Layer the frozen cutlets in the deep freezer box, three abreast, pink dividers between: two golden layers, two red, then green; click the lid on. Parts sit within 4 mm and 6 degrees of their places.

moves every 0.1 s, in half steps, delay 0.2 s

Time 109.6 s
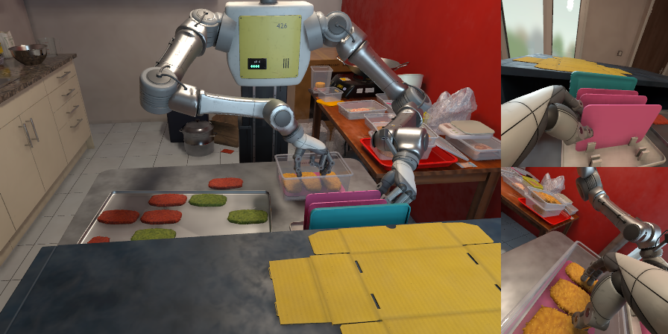C529 R546639491502600501599498511059t512513634i526589635m507589636r489545562e434571490 L578633434431569478481512597001t517458635i526440635m507441636r489457571e641603553

R479450503501500502500r500499504 L498458505t504467486i496513494m499516492r500500497
R486470504501500502500 L499436507t506459478i495519490m498521488r500500497
R492482502r500500501 L497424508t505461478r500500497
L498422505t505462479r500500497
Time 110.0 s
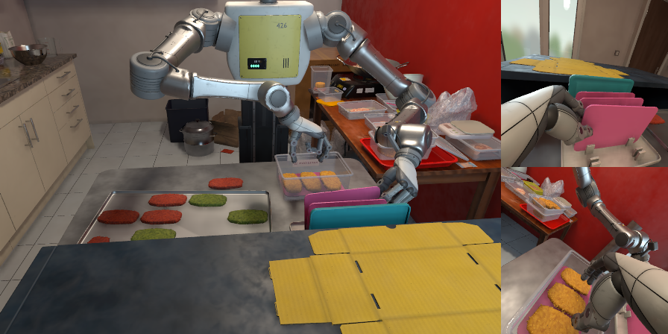C529 R542624490501600500599499511064t512511634i526591635m507592636r489543570e430560488 L578629435431570481484512598000t518455634i526441635m509442635r489456570e644599552

L498428505t505461478i494518491r500500497
L498442505t505461478r500500497
L495458504t505461478r500499497
L497474503t505461478r500499497
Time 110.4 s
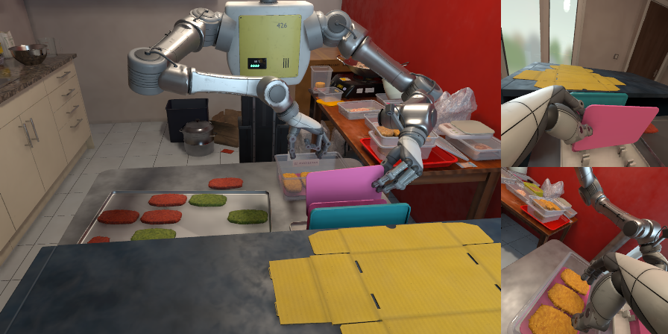C529 R541622490500600500599500511065t512511634i526591635m507592636r489543571e429558488 L578614436431570480484512598000t518455634i527442635m507442635r489457566e647593551

L497484503t505461478r500499497
L499492503t505461478r500499498
Lt505461478r500499499
Lt505461478r500498499
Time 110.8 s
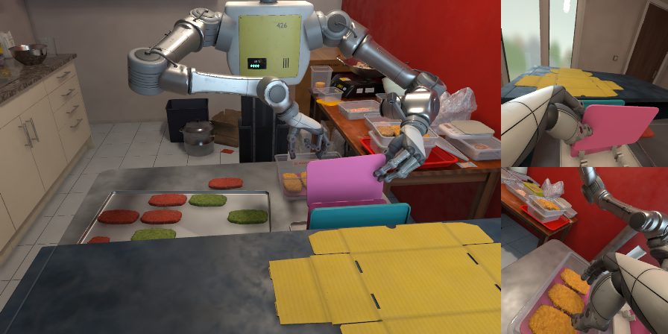C529 R541622490500600500599500511065t512511634i526591635m507592636r489543571e429558488 L578608436431570481484512598000t518455634i527442635m507442635r489455562e649591550

Lt505461478
R495498503500502500500 L496494502t505461478
R481498498500508500500 L496474502t505461478e507482490
R465496490500516500500 L497452503t506461478i494519491
R447496480500526500500 L496434511506498499500t506461478
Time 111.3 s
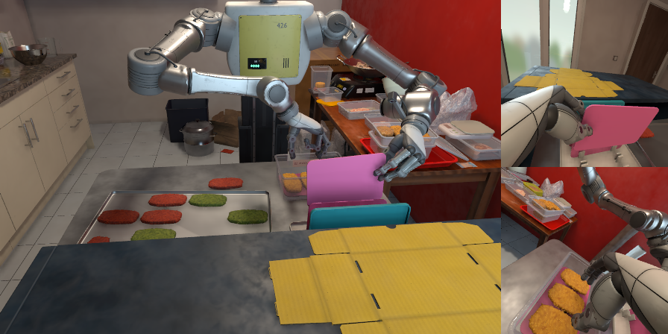C529 R541622490500600500600500510065t512511634i526591635m507592636r489543571e429558488 L578607436431570481484512598000t518455634i527442635m507442635r489453560e649590550

R438496471498532501500 L493430519515496500500t505462479m498519489
R439498458500538500500 L492450530525496497500t505462478i502523489m499515491
R445500444500540500500 L492478539534494497500t505462478
R452500434499540498500 L493494543538494496500t504462479
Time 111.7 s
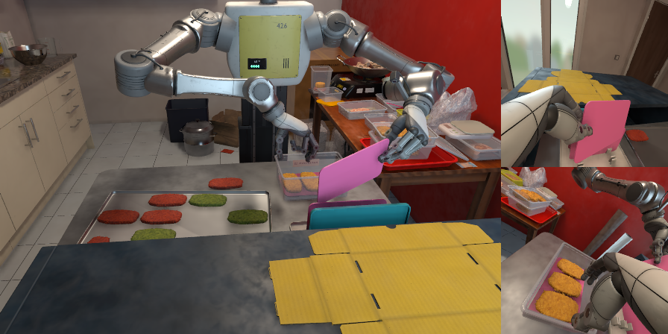C529 R530622485500600500600500490065t512511634i526591635m507592636r489543571e419560492 L578595438431571484482505598000t518455634i518440635m506446634r489453560e652582547

R457502430498540501500 L492498541538494496500t504462479i498522489
R458500427498540501500 L491498542538494496500t504462479
R458500427498540501500 L491498544539492498500t504462479i496520490
R456500428497540499500 L491498544539492498500t504461478i494518491m499518489
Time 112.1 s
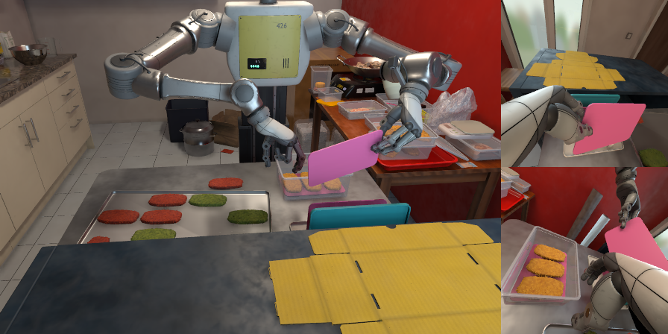C529 R520622471500600500593500462065t512511634i526591635m507592636r489543571e410563497 L576594447434575500477480595000t518455634i526442635m506443635r489453560e654573545

R457502430497540499500 L491498544538494496500t504461478i493516492m499519489
R458500429498540501500 L491500542538494496500t504460478
R460504428498540501500e504508500 L491502542540494497500t504460478
R466506426497540499500e510510498 L492506541539492498500t504461478
